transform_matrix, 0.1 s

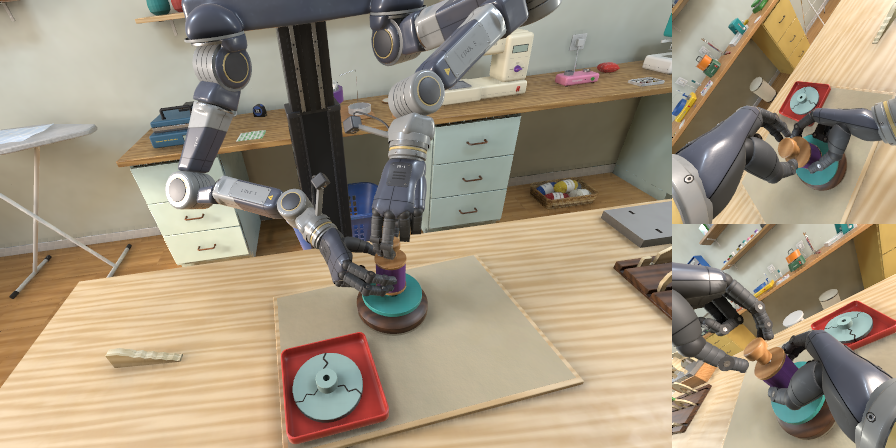R 530 25 103, 37 86 -34, 92 -40 0, 46, tips 16 16 124, 25 77 125, 7 77 125, -10 43 56, -22 41 51. L 530 30 172, 0 1 -100, -83 56 1, 36, tips 15 -21 124, 24 -72 125, 6 -73 125, -10 -41 66, -22 -39 59. Base. Camera 979 -119 542, -82 11 -57, 20 97 -11
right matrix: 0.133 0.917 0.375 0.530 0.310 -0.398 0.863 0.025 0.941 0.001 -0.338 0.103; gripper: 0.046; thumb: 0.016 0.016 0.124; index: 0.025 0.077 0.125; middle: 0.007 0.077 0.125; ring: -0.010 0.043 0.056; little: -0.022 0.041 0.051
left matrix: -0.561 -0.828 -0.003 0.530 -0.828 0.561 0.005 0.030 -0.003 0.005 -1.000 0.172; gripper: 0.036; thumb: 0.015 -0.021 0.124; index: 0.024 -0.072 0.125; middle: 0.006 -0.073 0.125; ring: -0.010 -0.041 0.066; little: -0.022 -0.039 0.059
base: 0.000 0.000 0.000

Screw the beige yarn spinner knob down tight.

right matrix: 0.137 0.917 0.375 0.530 0.315 -0.399 0.861 0.026 0.939 0.000 -0.343 0.100; gripper: 0.031; thumb: 0.015 0.046 0.116; index: 0.023 0.062 0.122; middle: 0.005 0.062 0.121; ring: -0.011 0.043 0.055; little: -0.021 0.041 0.051
left matrix: -0.235 -0.972 -0.005 0.531 -0.972 0.235 0.004 0.030 -0.003 0.006 -1.000 0.172; little: -0.021 -0.039 0.060
